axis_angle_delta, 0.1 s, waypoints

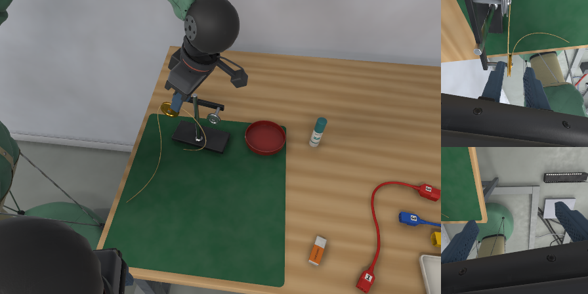R 585 -420 300, 0 0 -100, 0 -100 0, 110. L 647 23 210, -34 14 -93, -54 -84 7, 28. Camera 696 -468 702, 4 59 -80, 100 -8 -1

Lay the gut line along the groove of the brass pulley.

right position: 0.0 0.0 0.0; rotation: -0.72 -0.69 -0.05 0.1
left position: -4.4 -4.7 3.0; rotation: -0.27 -0.86 0.43 16.1; gripper: 4.3
